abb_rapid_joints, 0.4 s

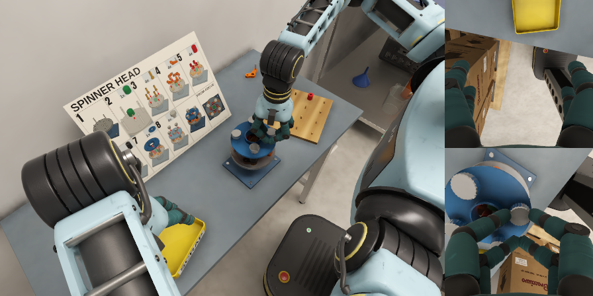R joints 108 23 -100 114 105 -77 -110, 351 1 165, -3 7 -100, -95 -32 0, 18, tips 18 -16 130, 19 18 131, -19 6 126, -19 -5 127. L joints 15 112 8 113 -61 102 -65, 351 389 316, 0 0 -100, 0 -100 0, 112, tips 19 66 131, 19 -66 131, -19 -66 131, -19 66 131. Torso joints 665. Base. Camera 184 406 739, 36 -44 -82, -82 -57 -5
T_ROB_R: MoveAbsJ [107.5,22.8,-99.9,114.4,105.1,-76.6,-110.0], vmax, fine, tool0;
T_ROB_R: g_MoveTo 17.9;
T_ROB_R: Set_thumb [18.5,-16.0,130.3];
T_ROB_R: Set_index [18.6,18.1,130.8];
T_ROB_R: Set_middle [-18.6,5.7,126.3];
T_ROB_R: Set_ring [-18.6,-5.4,126.7];
T_ROB_L: MoveAbsJ [14.6,112.0,7.8,112.9,-60.8,101.6,-65.4], vmax, fine, tool0;
T_ROB_L: g_MoveTo 111.7;
T_ROB_L: Set_thumb [18.6,66.1,131.1];
T_ROB_L: Set_index [18.6,-66.1,131.0];
T_ROB_L: Set_middle [-18.6,-66.1,131.0];
T_ROB_L: Set_ring [-18.6,66.1,131.0];
Set_torso [664.5];
Set_base [0.0,0.0,0.0];

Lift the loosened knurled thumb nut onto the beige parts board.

T_ROB_R: MoveAbsJ [105.6,23.2,-97.3,114.2,106.4,-80.0,-139.9], vmax, fine, tool0;
T_ROB_R: g_MoveTo 3.2;
T_ROB_R: Set_thumb [18.5,-1.0,124.3];
T_ROB_R: Set_index [18.6,-8.1,118.6];
T_ROB_R: Set_middle [-18.6,-6.2,119.6];
T_ROB_R: Set_ring [-18.6,6.8,119.9];
T_ROB_L: MoveAbsJ [14.6,112.0,7.8,112.9,-60.7,101.7,-65.4], vmax, fine, tool0;
Set_base [-0.1,0.1,0.0];
